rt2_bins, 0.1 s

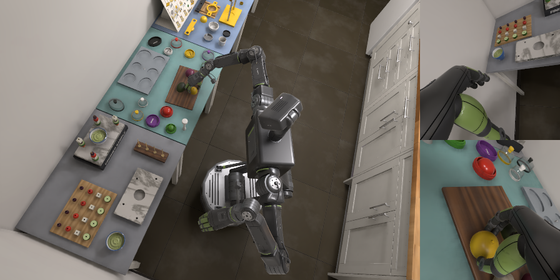R 385 -518 32, -1 0 -100, 91 41 -1, 44, tips 15 17 124, 24 76 125, 7 76 125, -10 40 62, -21 39 56. L 292 367 387, 0 -1 -100, -98 -19 0, 96, tips 15 12 123, 21 -106 124, 4 -106 125, -13 -107 122, -28 -104 102. Base. Camera 459 551 1593, -11 -41 -91, -99 -1 12

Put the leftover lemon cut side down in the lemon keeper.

0 126 129 133 128 128 135 177 128 128 128 128 128 128 128 128 128 128 128 128 128 128 128 128 128 128 128 128 128 0 128 128 128 128 128 128 128 128 128 128 128 128 128 128 128 128 128 128
